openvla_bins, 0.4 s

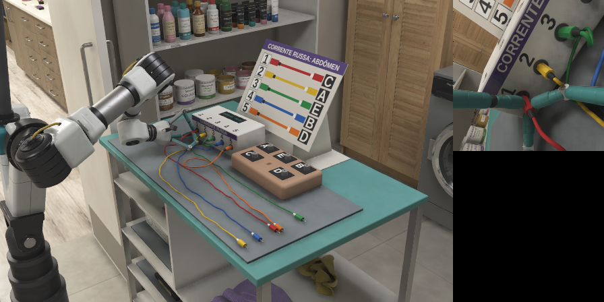R -106 -69 1946, 75 -3 66, -19 95 26, 11, tips 0 -12 168, 10 5 168, -11 6 168. Base. Camera 832, -4 -90 -44

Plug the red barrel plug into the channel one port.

134 125 131 119 126 140 12 128 146 117 113 119 115 144 120 115 128 128 128
